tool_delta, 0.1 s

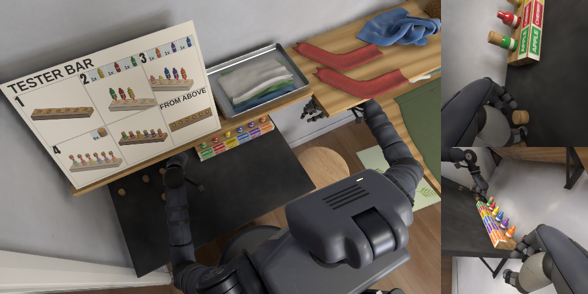R 356 1013 614, -51 85 -10, -86 -50 13, 10, tips 15 29 124, 15 65 125, 6 43 74, -10 40 66, -21 39 60. L -188 1061 423, -41 90 13, -32 0 -95, 21, tips 15 -22 125, 15 -72 126, 6 -43 74, -10 -40 66, -21 -39 59. Base. Camera 1085, 0 90 43, 100 0 0

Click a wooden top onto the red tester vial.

R500500500t500501500i500499500m500500499l500500500 L501500504500500500499t500500500i500500500m500500500r500500500l500500500 B500500500
